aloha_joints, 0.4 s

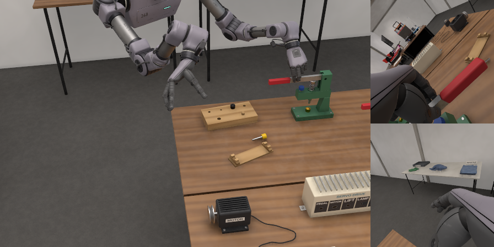R joints 60 0 81 136 103 -82, 722 -307 497, 69 -13 -71, -27 -96 -9, 96, tips 15 -12 123, 26 105 124, 5 106 125, -16 106 122, -40 102 103. L joints 20 29 95 42 -74 -32, 583 403 224, 15 11 -98, -84 54 -7, 6, tips 15 -35 124, 21 -56 125, 5 -56 125, -12 -43 56, -28 -40 51. Torso joints 570. Base. Camera 1676 -989 1330, -64 45 -62, 60 80 -4
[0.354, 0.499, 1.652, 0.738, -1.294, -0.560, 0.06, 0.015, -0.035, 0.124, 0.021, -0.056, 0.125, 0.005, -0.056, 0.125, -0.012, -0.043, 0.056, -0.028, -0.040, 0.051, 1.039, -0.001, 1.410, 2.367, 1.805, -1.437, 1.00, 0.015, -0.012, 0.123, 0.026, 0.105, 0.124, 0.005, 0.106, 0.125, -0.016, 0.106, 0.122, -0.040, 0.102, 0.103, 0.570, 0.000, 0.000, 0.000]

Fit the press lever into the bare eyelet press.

[0.370, 0.508, 1.626, 0.750, -1.289, -0.574, 0.00, 0.019, -0.062, 0.112, 0.020, -0.041, 0.119, 0.005, -0.043, 0.117, -0.012, -0.043, 0.056, -0.028, -0.041, 0.051, 1.040, -0.001, 1.409, 2.367, 1.804, -1.437, 1.00, 0.015, -0.012, 0.123, 0.026, 0.105, 0.124, 0.005, 0.106, 0.125, -0.016, 0.106, 0.122, -0.040, 0.102, 0.103, 0.571, 0.000, 0.000, 0.000]
